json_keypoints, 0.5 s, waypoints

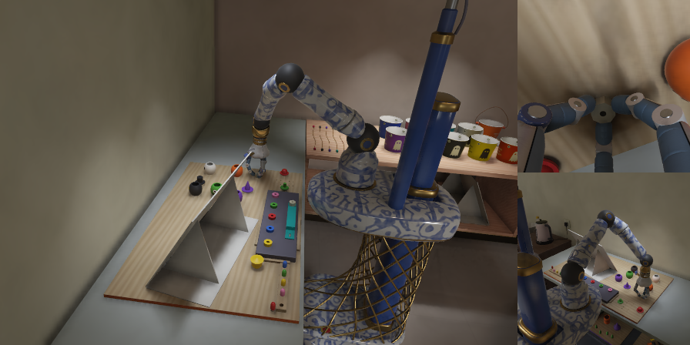R 446 -189 30, 1 0 -100, 53 -85 0, 20, tips 0 -18 146, 15 9 146, -16 10 146. Base. Camera 309 1219 787, 8 -88 -47, -99 -12 6
{"arm": {"points": [445.0, -189.5, 149.7, 435.2, -172.1, 29.7, 456.4, -205.7, 29.7], "thumb": [0.0, -17.8, 146.0], "index": [14.6, 8.8, 146.0], "middle": [-16.0, 9.5, 145.7]}, "base": [0.0, 0.0, 0.000]}

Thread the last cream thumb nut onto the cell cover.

{"arm": {"points": [445.6, -188.2, 170.5, 438.7, -177.6, 50.5, 452.1, -198.4, 50.4], "thumb": [0.0, -9.6, 142.5], "index": [4.5, 2.2, 140.7], "middle": [-7.2, 3.6, 141.7]}, "base": [0.1, 0.0, 0.000]}
